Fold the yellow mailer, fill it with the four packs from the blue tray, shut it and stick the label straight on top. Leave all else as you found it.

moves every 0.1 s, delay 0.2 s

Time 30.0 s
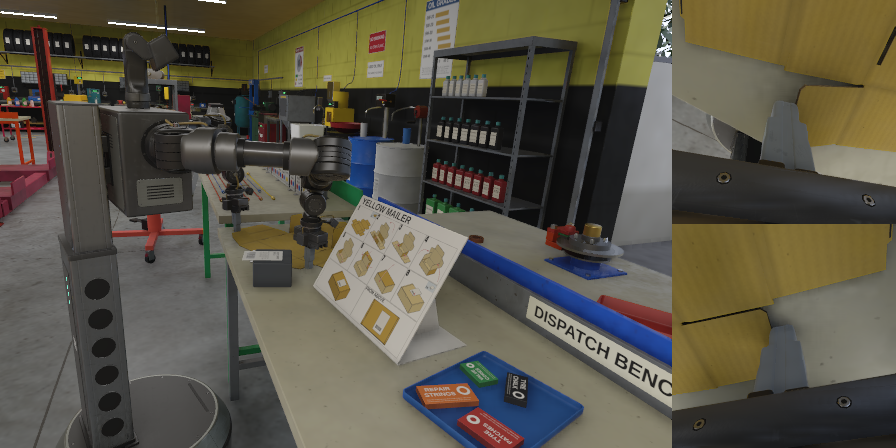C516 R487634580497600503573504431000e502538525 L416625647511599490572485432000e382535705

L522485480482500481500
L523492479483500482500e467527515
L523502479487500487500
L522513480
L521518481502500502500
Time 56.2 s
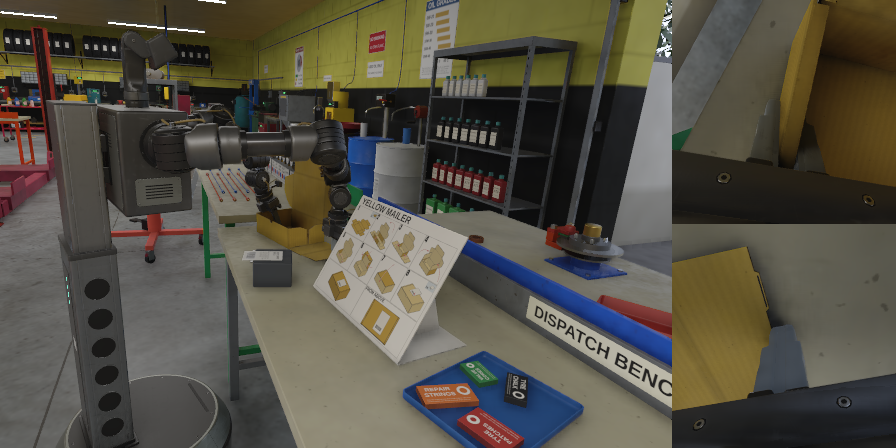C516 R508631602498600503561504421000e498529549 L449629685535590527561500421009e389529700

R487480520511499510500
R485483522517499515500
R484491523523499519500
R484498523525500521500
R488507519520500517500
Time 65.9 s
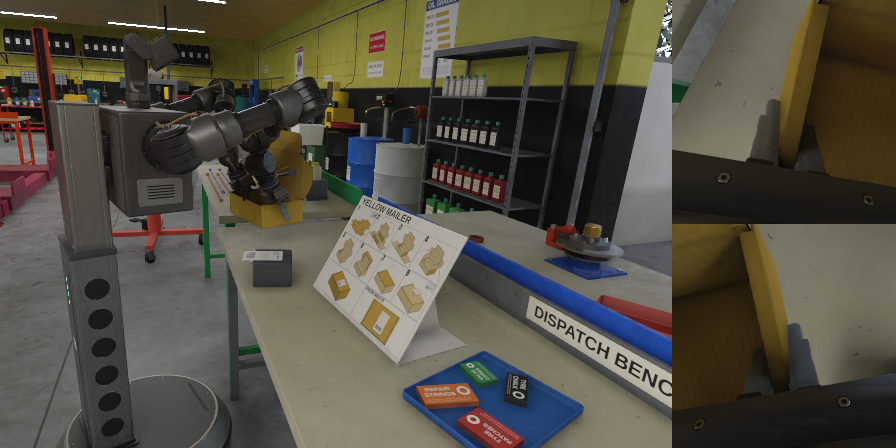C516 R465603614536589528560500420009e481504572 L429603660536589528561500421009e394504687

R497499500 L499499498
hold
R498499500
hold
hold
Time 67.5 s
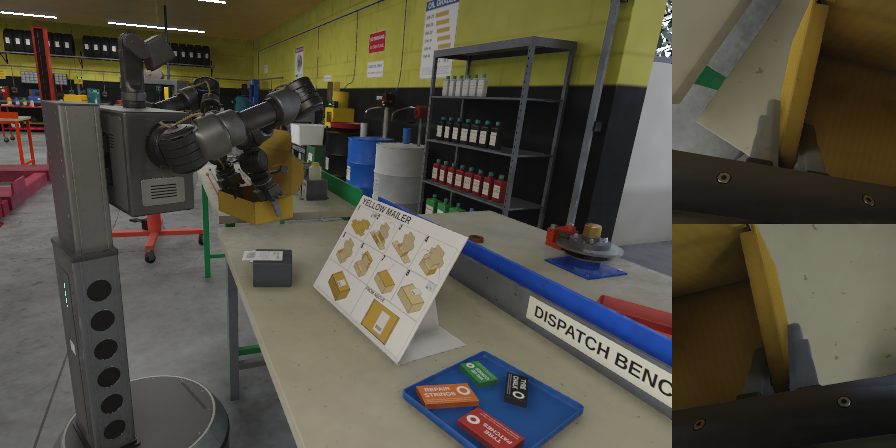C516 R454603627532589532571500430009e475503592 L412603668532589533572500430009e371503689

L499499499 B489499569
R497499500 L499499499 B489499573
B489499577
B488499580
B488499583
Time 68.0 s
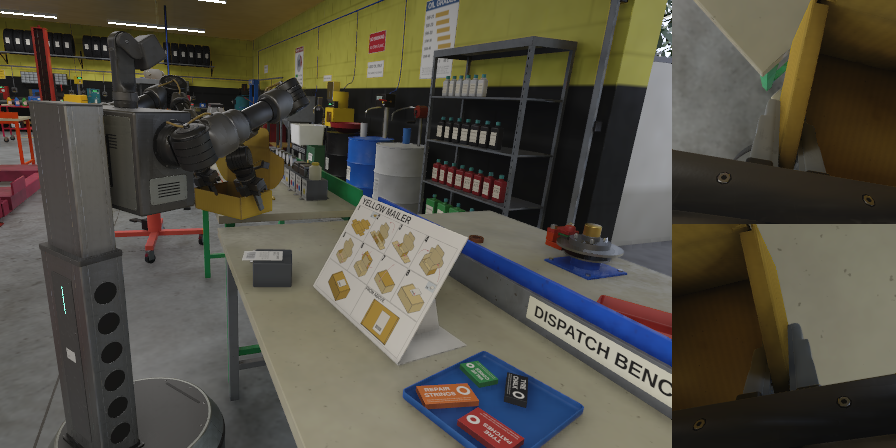C516 R432603646523589539586500449009e461503618 L381603675522589540587500450009e335503686

B488499585
B487499586
B487499587
B487499588
B487499588
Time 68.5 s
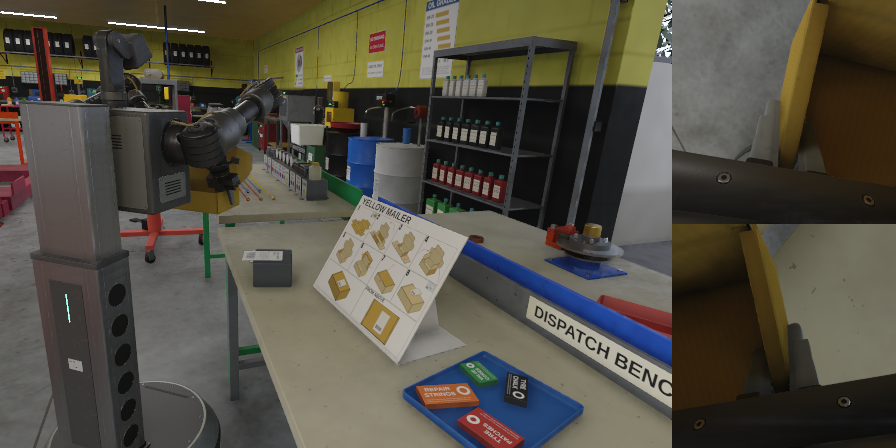C516 R399603662510589544597500478009e435503643 L342603674509589545598500478009e295503670

B487499586
B488499585
B488499582
B489499577
B489499574
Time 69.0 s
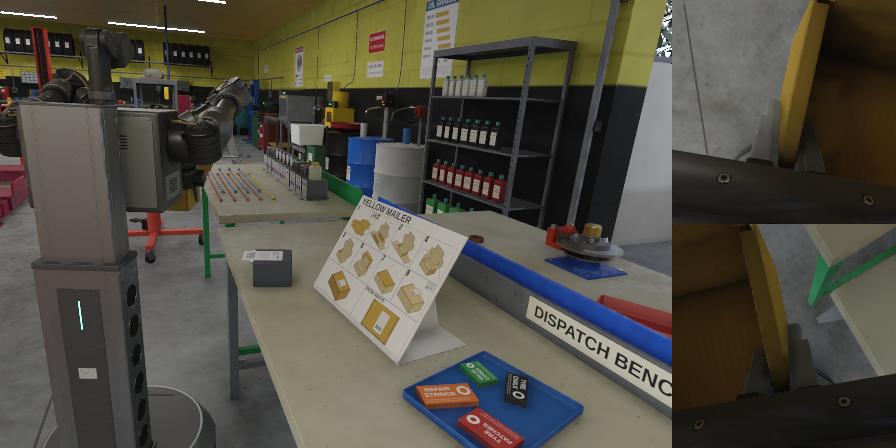C516 R363603666496589545600500509009e402503660 L304603660495589545600500510009e261503642

B490499570
B490499564
B491499559
B492499554
B493499547
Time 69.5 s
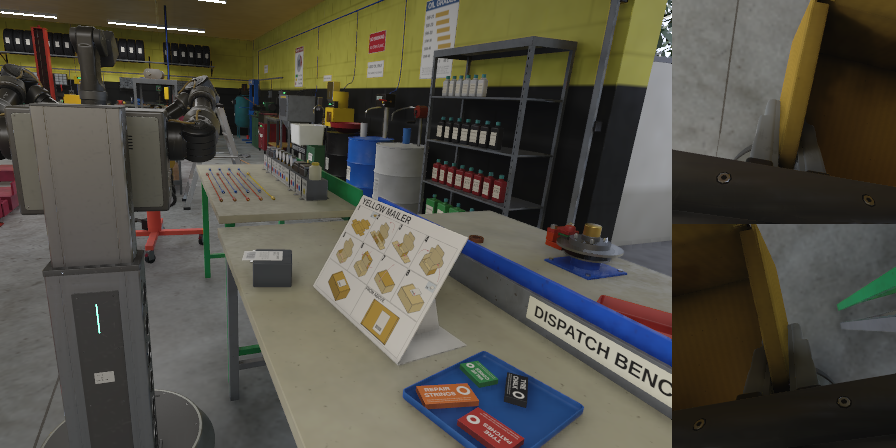C516 R333603661485589543594500534009e374503665 L278603641484589543594500535009e241503613

R500500500 B494499541
L502500501 B495499533
B497499526
L502500502 B498499518
R500500500 B499499511
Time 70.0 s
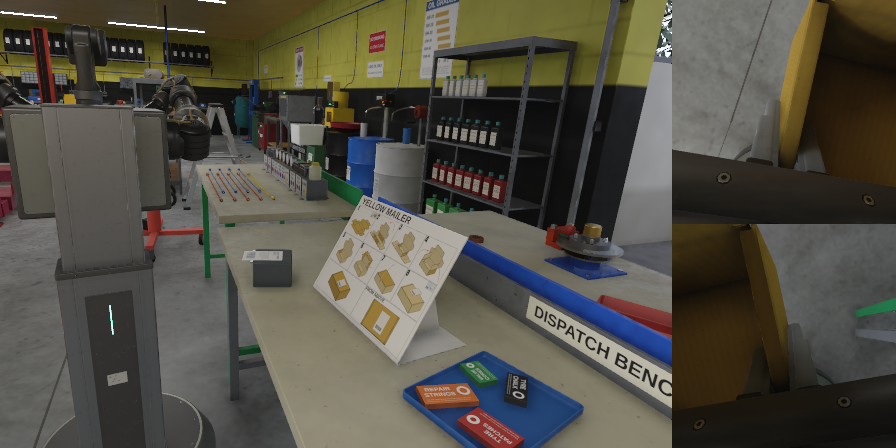C516 R316603655479589540588500548009e357503665 L265603626477589540587500549009e233503595

R501500500 B498499505
B494499499
L502499501 B486499495
B477500491
B469500487
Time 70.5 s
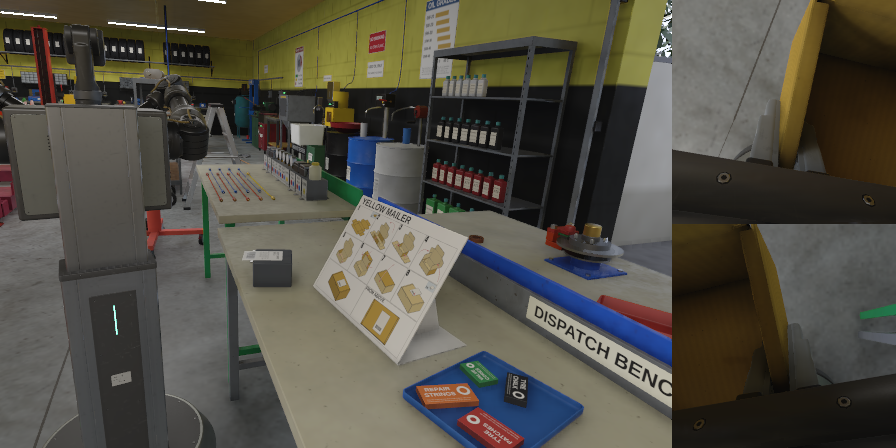C516 R314603653477589539586500550009e356503663 L263603623477589539586500551009e234503590

B461500483
R500499498 B453501482
B446501479
B441501478
B436502477
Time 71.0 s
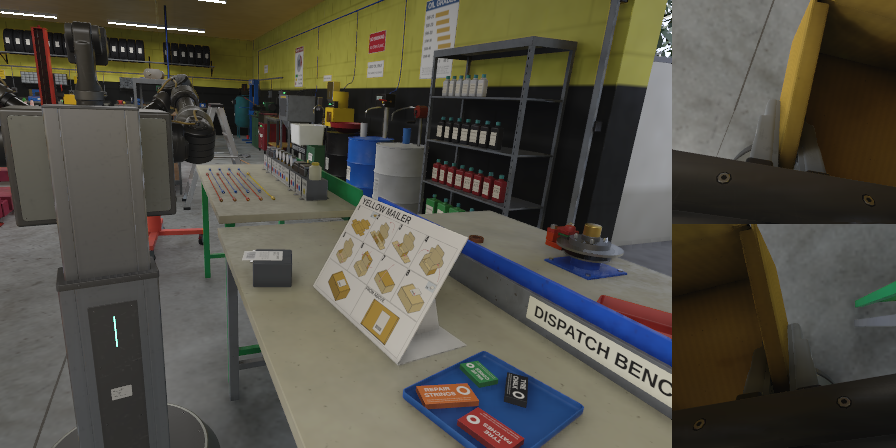C516 R328603637479589540588500547009e373503644 L276603609478589540588501548009e247503577

R500499498 B431502475
B428502477
B427502478
B426502476
B427502477
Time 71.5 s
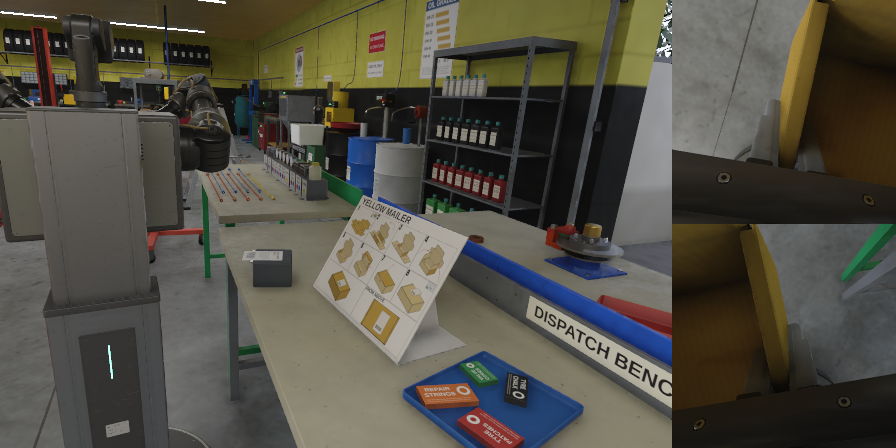C516 R353603608482589541592500540009e399503611 L299603584481589541591501541009e268503553

B428502478
B432502480
B434502481
R498500499 B440502483
B445502485
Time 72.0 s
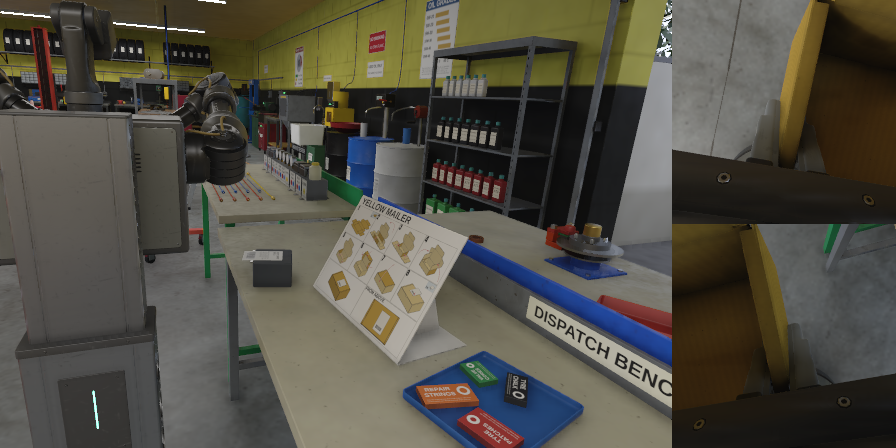C516 R377603574485589543595500533009e422503574 L321603555484589543594501533009e287503528

R498500500 B452501488
B459501490
B467501492
B475501493
B484501497
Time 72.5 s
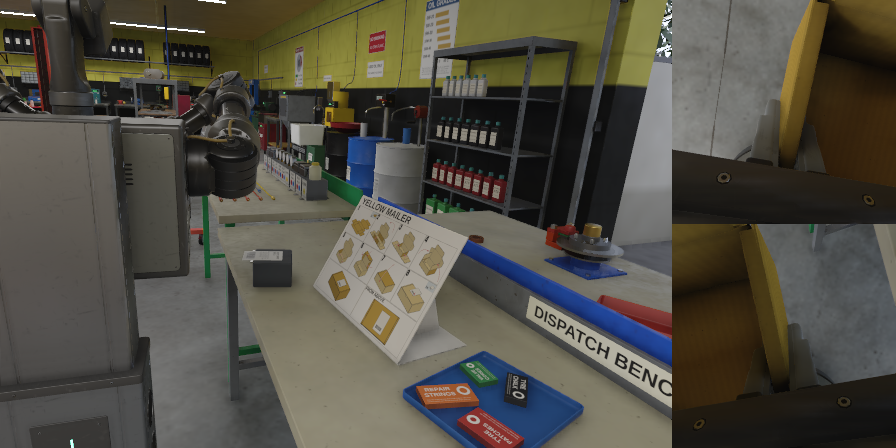C516 R391603550488589544596500527009e435503550 L335603533487589544596501528009e298503510

hold
B499501497
B500501490
B500501481
B500501473
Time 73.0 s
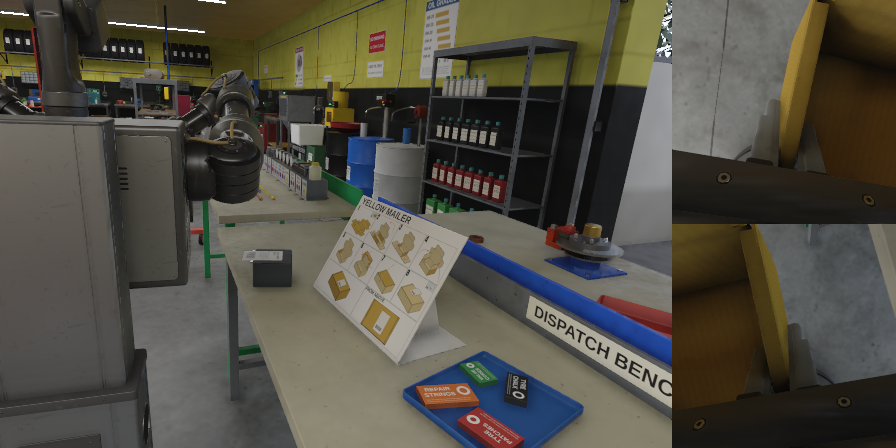C516 R394603545489589544596499526009e438503545 L337603529487589544596500527009e301503507

R501499498 B500501465
L502500501 B500501458
B500501452
B500501446
R500499499 B500501441
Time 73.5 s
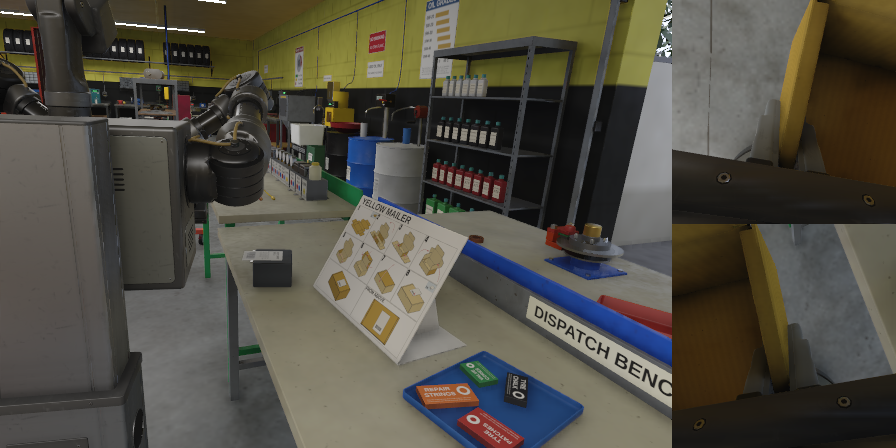C516 R408603544494589545599500515009e454503538 L350603535493589545599500515009e312503519

L502499500 B500501434
R500499499 B501501428
R500500499 B501501425
L502500500 B501501420
B500501418
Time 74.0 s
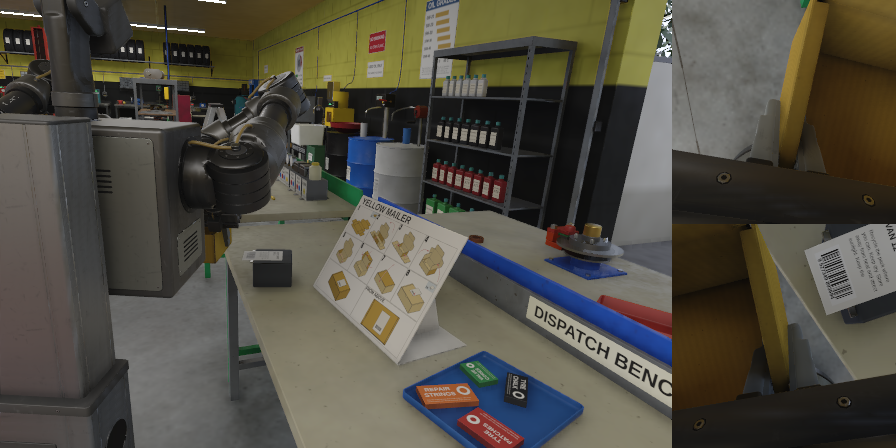C516 R436603539504589545600500492009e480503521 L377603543503589546600500492009e338503537

L502499499500500500500 B500501416
B500501413
R499499499 B501501414
B501501412
B501501412
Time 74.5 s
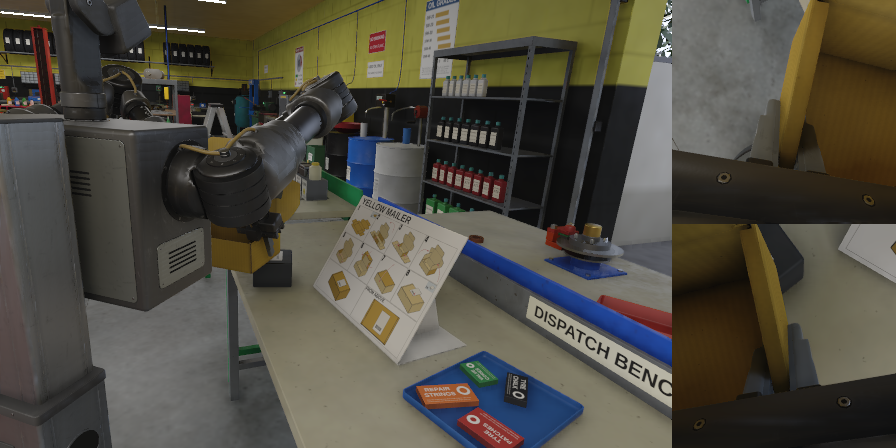C516 R469603521517589542592500462009e506503492 L414603543517589542593501463009e375503549

B501501414
B501501417
B501501419
B501501421
B501501426
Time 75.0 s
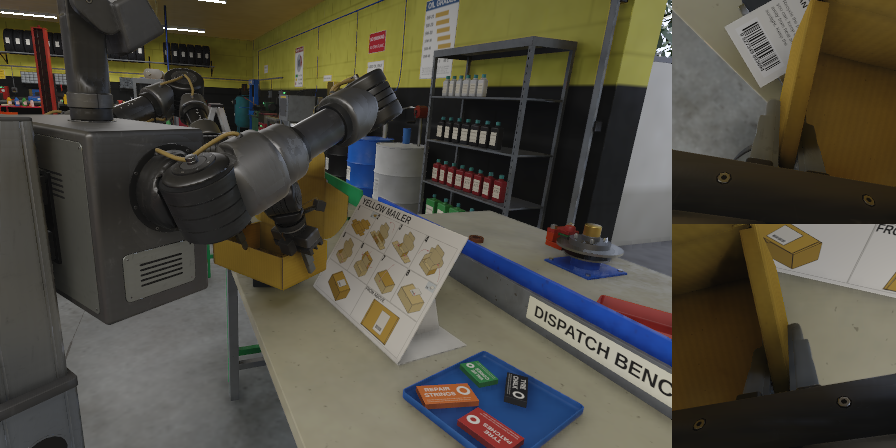C516 R495603494529589534576500435009e521503455 L450603532529589535577501436009e414503550

B501501431
B501501437
B501501442
L500500500 B501502448
B501502454
